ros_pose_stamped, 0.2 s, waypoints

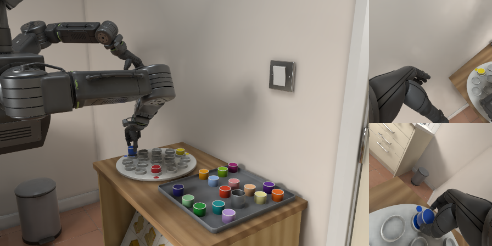R 468 131 52, 0 0 -100, 0 100 0, 18, tips 13 18 104, 12 59 105, 5 38 53, -8 35 47, -18 34 43. L 536 217 303, 0 0 -100, -100 0 0, 81, tips 13 10 103, 18 -89 104, 3 -90 105, -11 -90 102, -24 -88 86. Base. Camera -52 -960 481, 55 79 -27, 82 -58 -1
right_pose: {position: {x: 0.4681, y: 0.1311, z: 0.0516}, orientation: {x: 0.002, y: -1.000, z: -0.001, w: 0.000}}
right_gripper: {position: 0.0179}
right_thumb: {thumb_x: 0.0126, thumb_y: 0.0181, thumb_z: 0.1044}
right_index: {index_x: 0.0120, index_y: 0.0593, index_z: 0.1049}
right_middle: {middle_x: 0.0053, middle_y: 0.0379, middle_z: 0.0529}
right_ring: {ring_x: -0.0084, ring_y: 0.0355, ring_z: 0.0474}
right_little: {little_x: -0.0184, little_y: 0.0342, little_z: 0.0433}
left_pose: {position: {x: 0.5355, y: 0.2167, z: 0.3034}, orientation: {x: 0.707, y: -0.707, z: -0.001, w: 0.001}}
left_gripper: {position: 0.0806}
left_thumb: {thumb_x: 0.0126, thumb_y: 0.0103, thumb_z: 0.1033}
left_index: {index_x: 0.0177, index_y: -0.0890, index_z: 0.1043}
left_middle: {middle_x: 0.0033, middle_y: -0.0895, middle_z: 0.1052}
left_ring: {ring_x: -0.0105, ring_y: -0.0901, ring_z: 0.1021}
left_little: {little_x: -0.0236, little_y: -0.0879, little_z: 0.0857}
base: {forward: 0.0000, left: 0.0000, turn_left: 0.000}

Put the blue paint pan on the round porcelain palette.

right_pose: {position: {x: 0.4682, y: 0.1300, z: 0.0515}, orientation: {x: 0.002, y: -1.000, z: -0.001, w: 0.000}}
right_gripper: {position: 0.0030}
right_thumb: {thumb_x: 0.0135, thumb_y: 0.0301, thumb_z: 0.1021}
right_index: {index_x: 0.0137, index_y: 0.0478, index_z: 0.1022}
right_ring: {ring_x: -0.0085, ring_y: 0.0356, ring_z: 0.0471}
right_little: {little_x: -0.0181, little_y: 0.0343, little_z: 0.0434}
left_pose: {position: {x: 0.5355, y: 0.2165, z: 0.3034}, orientation: {x: 0.707, y: -0.707, z: -0.001, w: 0.000}}
base: {forward: -0.0002, left: -0.0002, turn_left: 0.000}
